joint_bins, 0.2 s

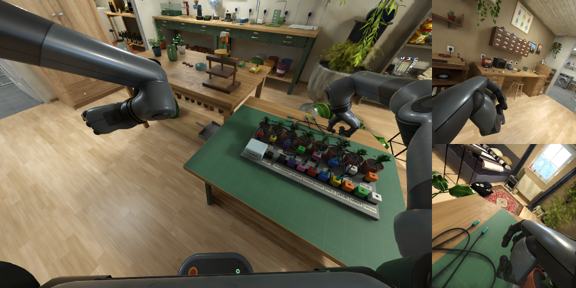R joints 88 62 -120 36 -83 85 -73, 598 -569 72, -1 1 -100, -47 -88 -1, 7, tips 17 30 108, 25 63 109, 6 44 75, -13 40 67. L joints 136 58 -135 111 -96 109 21, 486 325 264, 57 61 -55, 66 -74 -13, 0, tips 12 -47 103, 24 -47 105, 6 -44 66, -13 -42 59. Torso joints 515. Base. Head -1 47. Camera 130 -3 529, 68 -2 -74, -3 -100 0

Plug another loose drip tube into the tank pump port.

126 126 128 124 129 128 125 18 128 128 128 128 128 128 128 128 128 128 128 128 128 128 128 128 128 128 128 0 128 125 126 128 131 127 128 128 129 128 129 128 128 128 128 128 128 128
